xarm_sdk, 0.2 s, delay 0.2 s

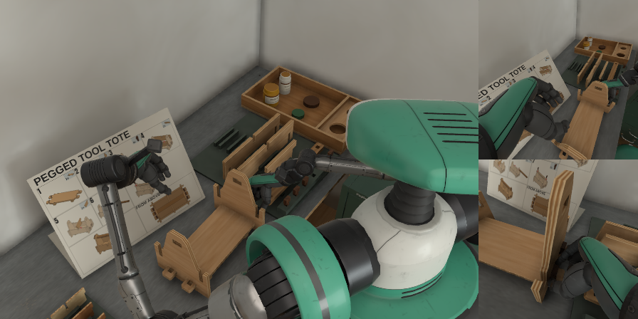R 470 26 49, -23 42 -88, 89 46 -1, 16, tips 14 25 124, 15 67 125, 7 45 64, -10 42 57, -22 41 51. L 438 269 317, -14 -48 -87, -97 26 1, 34, tips 15 -23 124, 21 -71 125, 4 -71 125, -12 -72 122, -27 -74 109. Base. Camera -311 471 1131, 63 -33 -70, -46 -89 0
right.set_servo_cartesian([470.3, 26.4, 48.6, -179.1, -28.5, 117.2])
right.set_gripper_position(141)
right.move_thumb(14.5, 25.1, 124.1)
right.move_index(15.2, 66.8, 124.8)
right.move_middle(6.8, 45.2, 63.6)
right.move_ring(-9.8, 41.6, 56.8)
right.move_little(-22.0, 41.1, 51.1)
left.set_servo_cartesian([437.9, 269.2, 316.8, 179.4, -29.8, -104.6])
left.set_gripper_position(297)
left.move_thumb(14.7, -22.5, 124.4)
left.move_index(21.0, -71.0, 125.0)
left.move_middle(4.1, -71.3, 125.3)
left.move_ring(-12.4, -72.2, 121.6)
left.move_little(-27.4, -74.0, 109.1)
base.move(0.0, 0.0, 0.0)

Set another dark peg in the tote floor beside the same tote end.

right.set_servo_cartesian([470.9, 25.4, 53.3, -179.1, -28.5, 117.2])
right.set_gripper_position(190)
right.move_thumb(15.1, 21.8, 124.1)
right.move_index(15.2, 74.8, 124.8)
right.move_middle(5.8, 43.4, 73.5)
right.move_ring(-9.8, 40.3, 64.5)
right.move_little(-20.8, 39.2, 58.9)
left.set_servo_cartesian([437.8, 269.4, 316.9, 179.4, -29.8, -104.6])
left.set_gripper_position(296)
left.move_thumb(14.7, -22.4, 124.7)
left.move_index(21.0, -71.1, 125.0)
left.move_middle(4.1, -71.1, 124.9)
left.move_ring(-12.5, -72.1, 121.7)
left.move_little(-27.3, -73.4, 109.0)
